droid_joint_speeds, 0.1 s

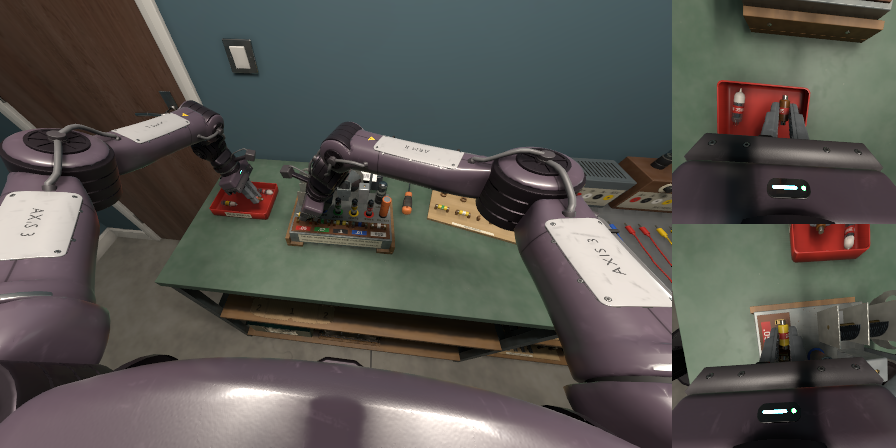R joints 88 3 -97 70 -58 4 68, 538 148 100, 10 41 -91, 99 -2 11, 13. L joints 93 37 -118 47 -66 39 16, 617 331 67, 1 -34 -94, -100 0 0, 13. Torso joints 728. Base. Camera 131 11 611, 60 6 -80, 11 -99 0

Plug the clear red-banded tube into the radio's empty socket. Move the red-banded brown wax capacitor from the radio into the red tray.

[0.01, 0.02, 0.02, 0.06, -0.02, -0.02, 0.03, 1.00, -0.14, -0.05, 0.01, -0.11, 0.10, 0.00, -0.01, 1.00, 0.000, 0.000, 0.000, 0.00]
